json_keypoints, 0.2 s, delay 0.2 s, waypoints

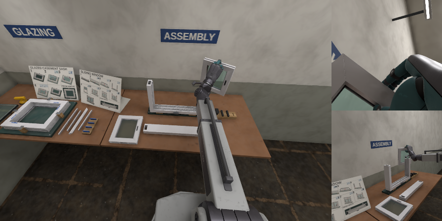R 840 -92 442, 83 -55 -7, 5 -5 100, 28, tips 15 21 122, 23 64 123, 7 64 122, -8 29 64, -17 31 56. Base. Head 5 48. Camera 33 178 873, 67 6 -74, 9 -100 0
{"arm": {"points": [739.8, -25.7, 450.2, 838.5, -90.4, 417.5, 840.9, -92.9, 465.8], "thumb": [15.0, 20.7, 122.3], "index": [22.8, 64.3, 123.0], "middle": [6.9, 63.9, 122.2], "ring": [-8.0, 29.0, 63.7], "little": [-17.3, 30.6, 56.0]}, "base": [0.0, 0.0, 0.000], "head": [0.085, 0.838]}

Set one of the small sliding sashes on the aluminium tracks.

{"arm": {"points": [751.2, 4.2, 444.4, 860.6, -43.5, 423.2, 861.8, -43.8, 456.7], "thumb": [20.4, 59.8, 105.6], "index": [20.7, 47.1, 118.0], "middle": [5.3, 50.4, 116.3], "ring": [-8.2, 29.3, 62.4], "little": [-16.8, 30.6, 56.7]}, "base": [-0.2, -0.2, 0.000]}
